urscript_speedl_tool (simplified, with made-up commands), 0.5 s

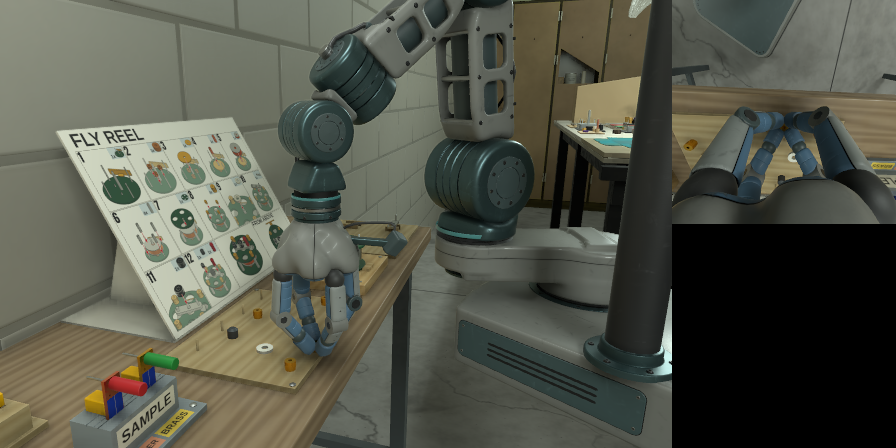R -24 299 581, 0 100 0, -88 0 -48, 8, tips 0 -13 157, 13 0 157, 0 14 157, -14 0 157. Base. Camera 317, 0 25 97, 100 1 0

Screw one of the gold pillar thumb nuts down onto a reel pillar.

speedl(in_tool([-0.058, -0.044, -0.110, 0.00, 0.00, -0.28]), a=5)
rq_move(255)
set_thumb([0.000, 0.000, 0.000])
set_index([0.004, 0.000, 0.002])
set_middle([0.000, 0.001, 0.002])
set_ring([0.000, 0.000, 0.000])
set_base([0.000, 0.000, 0.000])
